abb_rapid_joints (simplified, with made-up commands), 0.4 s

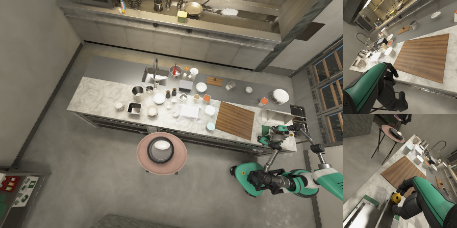R joints 85 16 -68 62 94 -73 -30, 570 31 234, -1 0 -100, 29 96 0, 35, tips 15 22 125, 23 72 125, 6 71 125, -10 40 66, -21 39 60. L joints 119 76 -94 112 73 -89 56, 466 358 330, 0 1 -100, -92 -39 0, 26, tips 16 -18 106, 17 -76 107, 6 -43 74, -10 -40 66, -21 -39 59. Torso joints 376. Base. Camera 292 1489 1925, 36 -9 -93, -13 -99 5
T_ROB_R: MoveAbsJ [85.4,15.6,-68.4,62.2,93.8,-72.7,-29.9], v10, fine, tool0;
T_ROB_R: g_MoveTo 34.8;
T_ROB_R: Set_thumb [15.4,21.8,124.5];
T_ROB_R: Set_index [23.4,71.7,125.1];
T_ROB_R: Set_middle [6.4,71.5,125.3];
T_ROB_R: Set_ring [-10.1,40.1,65.8];
T_ROB_R: Set_little [-21.2,39.3,59.8];
T_ROB_L: MoveAbsJ [118.5,76.4,-93.7,112.4,73.0,-89.0,55.7], v10, fine, tool0;
T_ROB_L: g_MoveTo 26.4;
T_ROB_L: Set_thumb [15.7,-18.2,106.4];
T_ROB_L: Set_index [16.5,-75.6,107.5];
T_ROB_L: Set_middle [6.4,-43.4,74.2];
T_ROB_L: Set_ring [-9.7,-40.3,65.7];
T_ROB_L: Set_little [-21.4,-38.8,59.1];
Set_torso [376.1];
Set_base [0.0,0.0,0.0];

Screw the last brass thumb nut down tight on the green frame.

T_ROB_R: MoveAbsJ [85.2,15.9,-68.8,63.6,93.1,-72.3,-29.0], v20, fine, tool0;
T_ROB_R: g_MoveTo 24.7;
T_ROB_R: Set_thumb [15.4,26.8,124.5];
T_ROB_R: Set_index [23.4,67.7,125.1];
T_ROB_R: Set_middle [6.3,66.5,125.3];
T_ROB_R: Set_ring [-10.2,40.9,65.0];
T_ROB_R: Set_little [-20.8,39.4,59.9];
T_ROB_L: MoveAbsJ [118.5,76.4,-93.7,112.3,73.0,-88.9,55.6], v10, fine, tool0;
T_ROB_L: g_MoveTo 26.3;
T_ROB_L: Set_thumb [15.7,-18.2,106.3];
T_ROB_L: Set_index [16.2,-76.2,107.6];
T_ROB_L: Set_middle [6.4,-43.4,74.3];
T_ROB_L: Set_ring [-9.7,-40.2,65.2];
T_ROB_L: Set_little [-20.8,-39.0,58.4];
Set_base [-0.2,-0.1,0.0];
